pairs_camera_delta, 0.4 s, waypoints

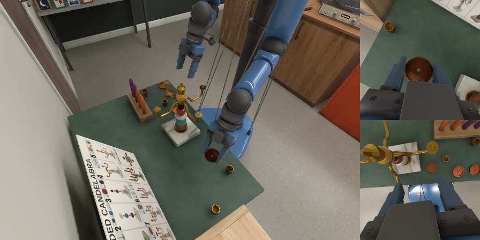R 22 -211 810, -24 75 62, -59 -62 51, 68. L 116 127 694, -31 84 45, -76 -50 42, 54. Base. Camera 1519, 0 -64 -77

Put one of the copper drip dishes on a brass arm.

R: position x=-46 y=-10 z=+142 rotation rx=-2.8 ry=-12.6 rz=-10.4 | L: position x=-36 y=-130 z=-27 rotation rx=+0.3 ry=+3.6 rz=+4.2 grip=-10 | base forward=+0 left=+0 turn_left=+0.0
